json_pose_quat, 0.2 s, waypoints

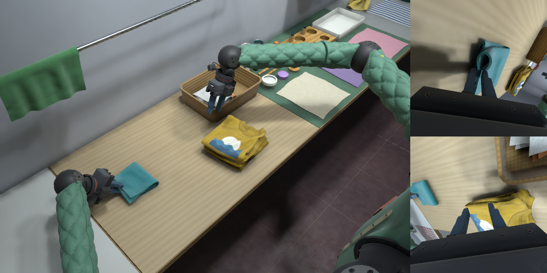R 818 -132 150, 0 34 -94, 0 -94 -34, 43. L 858 304 29, 0 -68 -73, 0 -73 68, 13. Base. Camera 144 620 1027, 48 -51 -71, -71 -70 2
{"right": {"position": [0.818, -0.132, 0.150], "rotation": [0.173, -0.985, 0.003, -0.002], "gripper": 0.043}, "left": {"position": [0.858, 0.304, 0.029], "rotation": [0.366, 0.931, 0.000, -0.001], "gripper": 0.013}, "base": [0.000, 0.000, 0.000]}

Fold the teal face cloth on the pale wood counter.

{"right": {"rotation": [0.174, -0.985, 0.003, -0.002]}, "left": {"position": [0.858, 0.303, 0.029], "rotation": [0.366, 0.931, 0.000, -0.002], "gripper": 0.016}}
